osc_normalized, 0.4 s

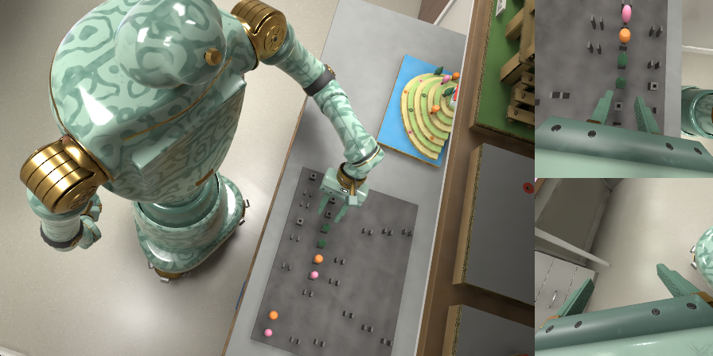R -214 -260 529, -81 25 -53, 53 71 -47, 110. L 436 175 900, 17 -45 -88, -94 -33 -2, 39. Base. Camera 440 -233 1945, -16 32 -93, 71 69 11

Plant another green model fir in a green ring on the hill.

[0.000, 0.000, 0.000, 0.000, 0.000, 0.000, -1.00, 0.000, 0.000, 0.000, 0.000, 0.000, 0.000, 0.30, 0.072, -0.108, 0.031]
